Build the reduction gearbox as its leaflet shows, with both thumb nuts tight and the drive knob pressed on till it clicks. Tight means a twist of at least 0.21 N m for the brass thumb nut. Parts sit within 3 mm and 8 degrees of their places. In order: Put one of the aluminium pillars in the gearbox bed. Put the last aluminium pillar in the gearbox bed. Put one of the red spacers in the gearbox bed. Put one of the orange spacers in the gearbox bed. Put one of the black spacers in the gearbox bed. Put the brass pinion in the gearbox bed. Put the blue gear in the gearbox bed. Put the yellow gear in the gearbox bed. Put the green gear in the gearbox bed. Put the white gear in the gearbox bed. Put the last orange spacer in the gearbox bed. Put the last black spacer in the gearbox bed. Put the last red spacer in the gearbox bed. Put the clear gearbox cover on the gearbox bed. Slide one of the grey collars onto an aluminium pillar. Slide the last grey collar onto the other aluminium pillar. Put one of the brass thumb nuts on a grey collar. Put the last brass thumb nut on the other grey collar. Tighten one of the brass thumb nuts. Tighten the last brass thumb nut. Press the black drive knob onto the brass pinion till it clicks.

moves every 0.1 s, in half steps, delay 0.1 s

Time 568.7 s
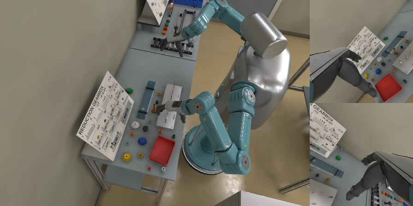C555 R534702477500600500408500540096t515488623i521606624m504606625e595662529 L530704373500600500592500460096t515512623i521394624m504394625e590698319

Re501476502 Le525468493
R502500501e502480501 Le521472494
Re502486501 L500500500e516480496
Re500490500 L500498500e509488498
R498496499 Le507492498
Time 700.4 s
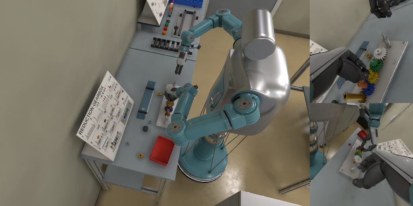C555 R554757495500600500461500408034t515522624i521572626m504571625e620698557 L539771445499600503579503439008t515467624i521441626m504447625e539716358

L500506500502500500500
L500514498503500497500
L499520496505500497500e504504489
L500520498505500497500
hold
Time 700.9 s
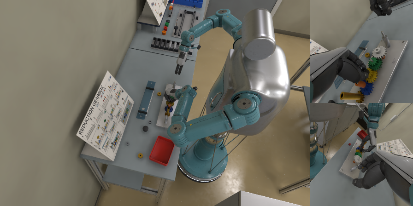C555 R555757495500600500461500408034t515522624i521572626m504571625e620698557 L539774445500600506579503439008t515467624i521441626m504447625e540716356

L500504500
hold
Li500507498m501501499
Lt501494498i500505498m500501499
Lt500498500i500502500m500500499
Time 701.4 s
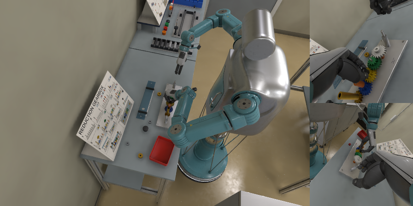C555 R554757495500600500461500408034t515522624i521572626m504571625e620698557 L539774445501600506579503439008t515467624i521441626m504447625e540717355

Lt500501500i499500500m499499500
L500498500500502500500t500502500i500499500m500498501
R500500498 Lt500502500i500498500m500497501
R501504485 Lt500502500i500498500m500497501
R501510467500498500500 Lt500505500i500495500m500492500
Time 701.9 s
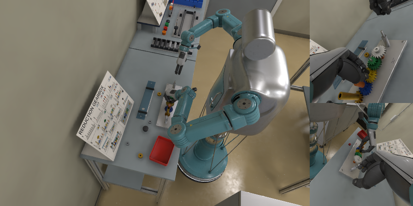C555 R554757494500600500461500408034t515522624i521572626m504571625e619698557 L539774445501600506578503438013t515470624i521439626m504445625e540717355

R503520440500494500500 L500498500t500510500i500490499m500486500
R504528419500492500500 L498492500t500512500i500488499m500485500
R504532407500492500500 L498480500t500507500m500487501
R503532403500494500500 L499466496m500493500
R505532403500494500500 L493446477
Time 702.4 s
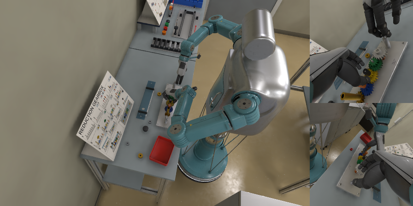C555 R555764475500600500466500406034t515522624i521572626m504571625e610706553 L539771445501600506578503438039t515481624i521426625m504428625e539716355

R505532403498492500500 L484436454498502500500
R505532403498492500500 L476450430496506501500e498446427
R505532403500492500500 L470474412496510501500e514448405
R505532403500492500500 L468488403496510501500e528454395
R503532403500492502500 L468492401496510499500e539456397
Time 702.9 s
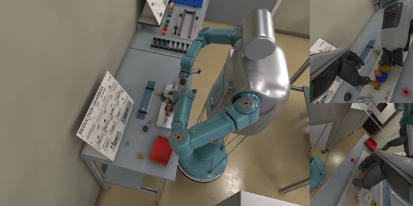C555 R556773450500600500473500404034t515522624i521572626m504571625e596720538 L533760428500600504575503434040t515481624i521425625m504426625e539705340

R503532405500494502500 L468492401496510499500e546454404
R505532413498494500500 L466492401496510501500e554454410
R503532442 L468492403496508501500
R502530473 L469492408496508501500
R502520491 L477494431498506500500
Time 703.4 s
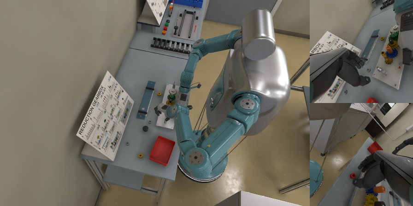C555 R557781429500600500477500403034t515522624i521572626m504571625e587730520 L524758402500600501569501428040t515481624i521425625m504426625e552694316

L484496454498504500500
R498500500 L491498477
L496500493
hold
hold
hold
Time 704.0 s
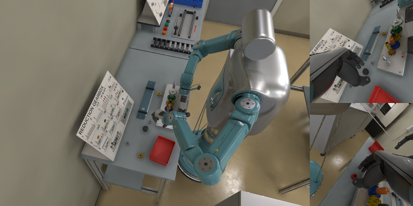C555 R557783429500600500477500403034t515522624i521572626m504571625e587731519 L521757394500600500567500426040t515481624i521425625m504426625e559690308

hold
R500500502
hold
R500500502
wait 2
R500510500t500504500i500496500m501498501
R500520500502498500500t500506500i500494500m501496501
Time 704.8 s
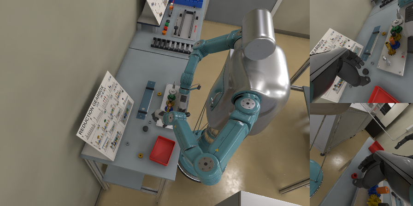C555 R557783429500600500477500403034t515522624i521572626m504571625e588731519 L521757394500600500567500426040t515481624i521425625m504426625e559690308

R502524498i500494500m500495500
R502522498500500500500t500505500i500493500m500494500
R500514500t500504500i500494500m500494500
R500506502t500504500i500493500m500495500
R500502500t500504500i500493500m500494500
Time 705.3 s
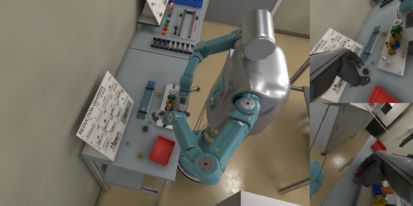C555 R557788429500600500478500402020t515529624i521563626m504564626e588732518 L521757394500600500567500426040t515481624i521425625m504426625e559690308

Rt500504500i500493500m500494500
Rt500499500i500498499m500494500
Rm500494500
Rm500494500
Rt500505499i500496499m500499499
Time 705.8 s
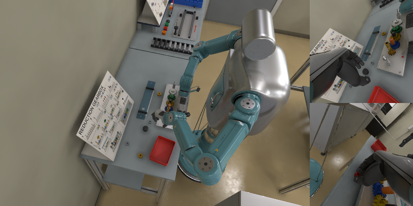C555 R557788429500600500478500403013t515529625i521558626m504555626e589732518 L521757394500600500567500426040t515481624i521425625m504426625e559690308

Rt501510498i500493499m500500499
R500498500
R498482502m500499499
R497464505t501507498
R492448512500504500500
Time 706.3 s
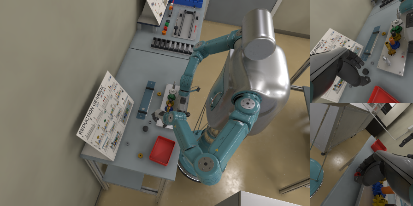C555 R557787429500600500478500402010t515531625i522558626m504554625e588732519 L521757394500600500567500426040t515481624i521425625m504426625e559690308

R486442521500510500500t501507498i499493497e489474525
R482450531500522500500
R481462533500532500500t501508498
R476470540500538500500
R471470545500538500500
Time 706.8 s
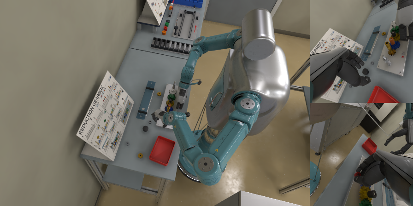C555 R554774435500600500464500407010t515531624i521557626m504554625e588727525 L521757394500600500567500426040t515481624i521425625m504426625e559690308

R470468548500538500500t502509498
R470468548502538500500
R472470547502536500500
R472472547500536500500
R475482543500534500500
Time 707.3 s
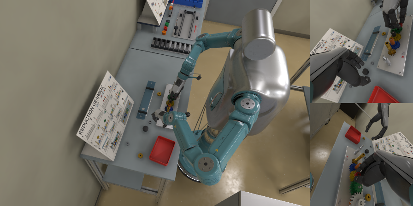C555 R546766447500600500434500425010t515531624i521558626m504554625e592725531 L521757394500600500567500426040t515481624i521425625m504426625e559690308

R481498533500528500500
R488520519500516500500
R494532510
R499526504i499492498
hold
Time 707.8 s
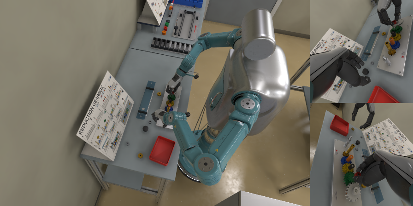C555 R542767455501600500420500439010t515531624i521558626m504554625e596726533 L521757394500600500567500426040t515481624i521425625m504426625e559690308

hold
Rt502509498i500491497
hold
R498504500494500499500
R496508501485500497500
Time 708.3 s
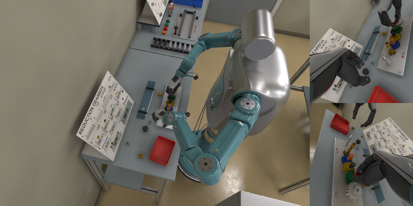C555 R542768455500600500421500439010t515531625i522557626m504554625e596727533 L521757394500600500567500426040t515481624i521425625m504426625e559690308

R496508501
R498506500496500499500
R500506498
R500508500
R500510500
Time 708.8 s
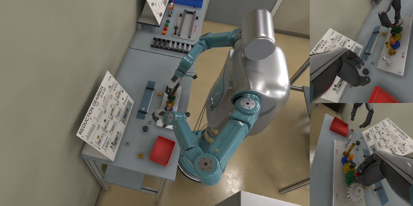C555 R541770455502600493421497439010t515531625i522557626m504554625e599727534 L521757394500600500567500426040t515481624i521425625m504426625e559690308

R500508500
R500504500
hold
hold
R502506502498500498500
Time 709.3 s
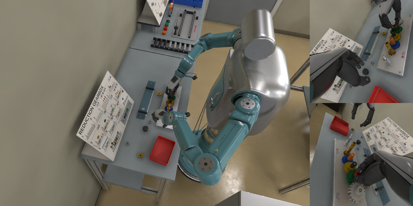C555 R541772455502600493421497439010t515531625i522557626m504554625e599727534 L521757394500600500567500426040t515481624i521425625m504426625e559690308

R502512502
hold
hold
hold
Rt501505499i499495499
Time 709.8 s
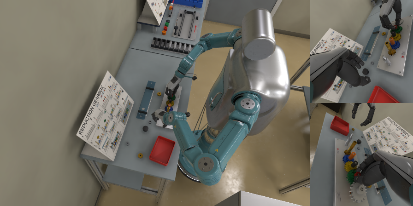C555 R541773455502600492421497439010t515531625i522557626m504554625e600728534 L521757394500600500567500426040t515481624i521425625m504426625e559690308

Rt500499500i500499500m500499500
Ri500501500m500501500
Rt500498500i500501500m500502500
R500500502t500498500i500502500m500503500
R500498502t500497500i500503500m500503500
R500496500t500493500i500511499m500511500
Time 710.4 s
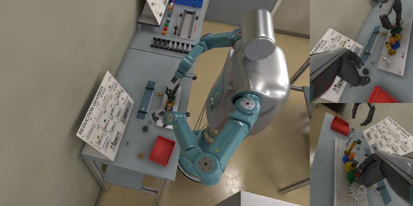C555 R541773455502600492421497439014t515529625i522560627m504556625e600728534 L521757394500600500567500426040t515481624i521425625m504426625e559690308

R498492500500502500500t500489500i499515498m500515500
R496478499t501485500i499517499m500515500
R491466498t501483499i500517499m500517500
R481470498502510500500t500482499i500517500m500519500
R469484499502522500500t500488500m500516500
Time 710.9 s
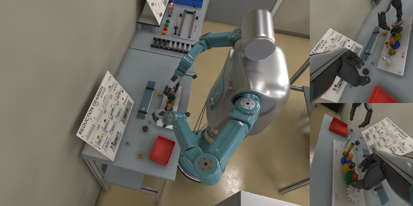C555 R540769455502600492420497440048t515514625i521578625m504574625e598727534 L521757394500600500567500426040t515481624i521425625m504426625e559690308

R454496498502530500500t500495500
R446506496504536499500e469510462
R439510495504538499500
R439510495504538499500
R440510497504538501500
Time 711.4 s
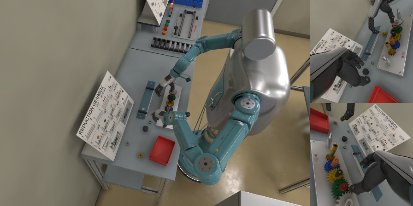C555 R528768454502600494407499464072t515503624i521590625m504590625e591729526 L521757394499600500567500426040t515481624i521425625m504426625e559690308

R438508497504538501500
R438510497504536501500
R439510495504536501500
R441510495504538501500
R446512496504538501500
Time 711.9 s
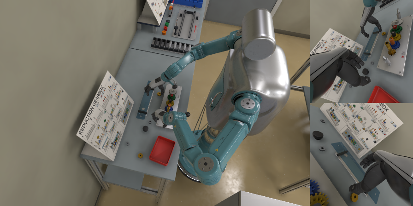C555 R512771454501600497400501497072t515503624i521590625m504590625e583731512 L521757394500600500567500426040t515481624i521425625m504426625e559690308

R452518498504532501500
R463528498504522501500
R477536499502512500500
R490538500
R498526500
